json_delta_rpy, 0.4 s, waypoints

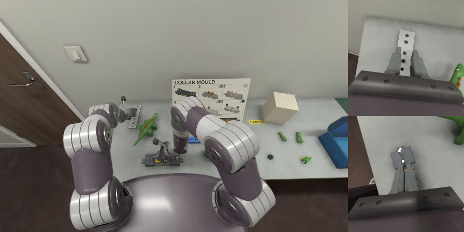R 317 87 84, 8 58 -81, 99 -15 -1, 5. L 645 262 82, 70 -7 -71, -9 -100 0, 24. Base. Camera 15 0 916, 57 -2 -82, -3 -100 0

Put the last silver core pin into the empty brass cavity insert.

{"right": {"position": {"x": 0.0, "y": 0.0, "z": -4.0}, "rotation": {"roll": -0.1, "pitch": 0.0, "yaw": -0.6}, "grip": 0.00}, "left": {"position": {"x": -0.1, "y": -2.0, "z": -14.0}, "rotation": {"roll": 0.2, "pitch": -0.3, "yaw": -1.3}, "grip": 0.69}, "base": {"forward": -0.2, "left": 0.3, "turn_left": 0.0}}
